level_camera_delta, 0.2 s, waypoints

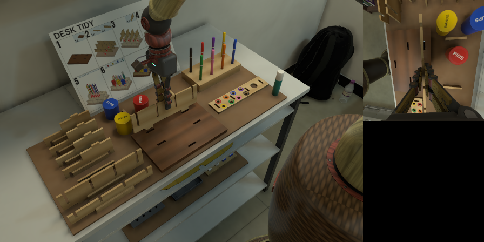R -58 722 743, 6 99 -16, -61 16 77, 5. Base. Camera 1604, -1 74 68, 100 1 0

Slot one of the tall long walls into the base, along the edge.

R500513501501501501495 B500501500
